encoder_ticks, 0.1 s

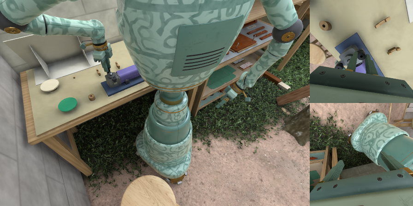R joints -31 40 -36 60 -53 27 -117, -23 -343 644, 11 44 -89, -53 78 32, 110. L joints 46 64 -92 124 68 -80 -30, 259 274 878, 0 0 -100, 84 -54 0, 23. Torso joints 455. Base. Camera -481 254 1408, 60 -21 -77, -34 -94 -1
1692,2506,1643,2729,1440,2354,717,110,2571,2773,1001,3455,2826,1141,1703,23,455,0,0,2048

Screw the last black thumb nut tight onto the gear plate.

1692,2506,1643,2730,1440,2353,718,110,2593,2769,974,3456,2818,1144,1392,20,455,0,0,2048
